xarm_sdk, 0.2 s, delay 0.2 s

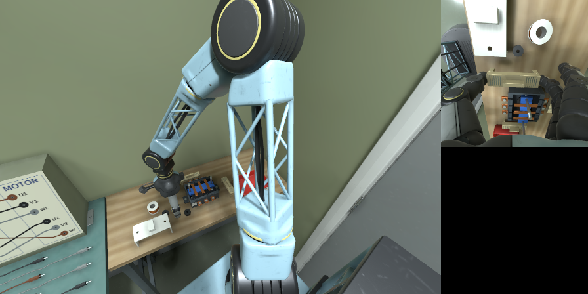R 496 47 938, 0 0 -100, 98 -19 0, 98, tips 0 -64 176, 30 95 176, 0 58 178, -30 95 176. Camera 8 154 1648, 61 -44 -66, -59 -81 0
arm.set_servo_cartesian([496.2, 47.0, 938.5, 179.8, -0.1, 78.9])
arm.set_gripper_position(549)
arm.move_thumb(0.0, -64.1, 176.1)
arm.move_index(30.3, 95.5, 175.9)
arm.move_middle(0.0, 57.5, 178.1)
arm.move_ring(-30.3, 95.3, 176.1)

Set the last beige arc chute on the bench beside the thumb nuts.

arm.set_servo_cartesian([495.5, 49.7, 886.0, 179.8, -0.2, 78.9])
arm.set_gripper_position(466)
arm.move_thumb(0.0, -18.2, 168.9)
arm.move_index(30.3, 95.1, 175.8)
arm.move_middle(0.0, -7.8, 157.2)
arm.move_ring(-30.3, 95.1, 176.1)
